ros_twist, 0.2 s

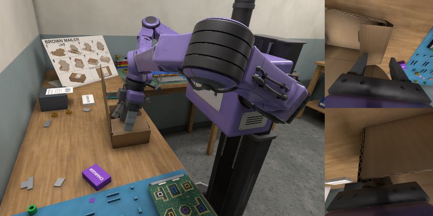R 441 -211 24, 58 0 -82, -3 100 -1, 14. L 423 0 104, 24 5 -97, -5 100 4, 62. Base. Camera 503 572 455, -31 -84 -45, -95 31 6

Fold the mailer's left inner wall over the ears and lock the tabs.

right_twist: {linear: {x: 0.000, y: 0.000, z: 0.000}, angular: {x: 0.00, y: 0.00, z: 0.00}}
right_gripper: {position: 0.011}
left_twist: {linear: {x: 0.012, y: -0.015, z: -0.082}, angular: {x: 0.01, y: -0.50, z: -0.01}}
left_gripper: {position: 0.062}
cmd_vel: {linear: {x: 0.000, y: 0.000}, angular: {z: 0.00}}
